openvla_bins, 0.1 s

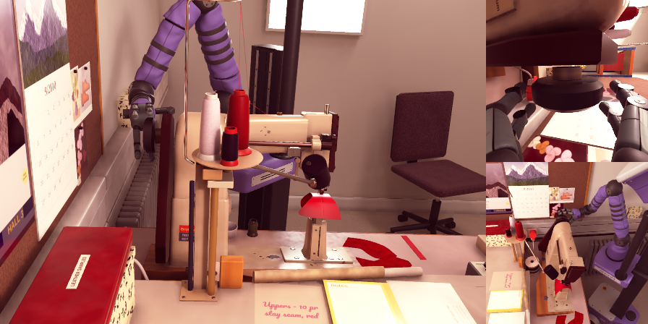R -258 -68 1299, 19 56 -80, 7 -82 -56, 121, tips 18 -67 147, 18 70 147, -18 59 147, -18 -58 147. Camera 1515, 5 -93 -35

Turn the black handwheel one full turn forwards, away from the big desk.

128 128 128 155 129 130 231 128 129 128 128 127 128 128 128 128 128 128 128
